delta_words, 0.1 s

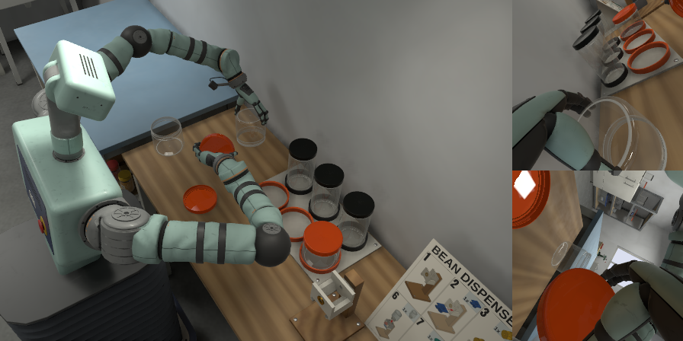R -124 1016 1008, 15 38 91, -98 -4 18, 81, tips 13 -22 98, 18 91 102, 4 89 105. L -23 1060 1201, 0 99 -14, -85 7 51, 81, tips 13 13 102, 18 -93 101, 3 -93 104. Base. Camera 1173, 0 74 67, 100 0 0

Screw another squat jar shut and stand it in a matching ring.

R right 22 up 25 near 15 tipaway 8 ccw 8 tipright 13t499538508i499476503m500478500 L left 2 up 5 near 21 tipnear 10 ccw 2 tipleft 1 close 2t499463502i498526505m501520501 B500500500
